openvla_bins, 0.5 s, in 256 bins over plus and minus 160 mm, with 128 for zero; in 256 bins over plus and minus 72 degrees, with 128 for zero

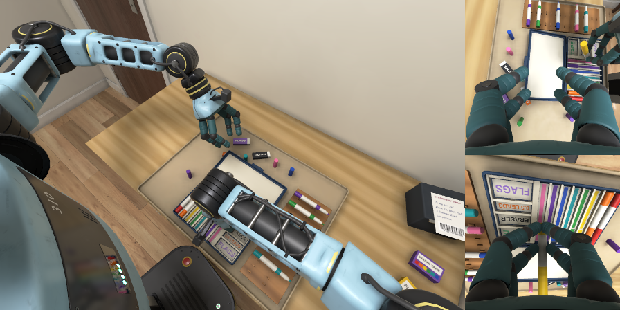R -25 164 583, 2 44 90, -85 -46 25, 0, tips 19 -8 130, 19 5 131, -19 12 131, -19 -13 132. L -13 -49 598, 47 76 44, -59 65 -49, 36, tips 19 26 131, 19 -26 131, -19 -26 131, -19 26 131. Base. Camera 1431, -3 -56 -83

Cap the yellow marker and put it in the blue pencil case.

77 119 149 88 96 149 0 128 128 128 128 129 128 128 128 128 128 128 128 108 123 217 131 123 117 83 128 128 128 128 128 128 128 128 128 128 128 128 128 128 128
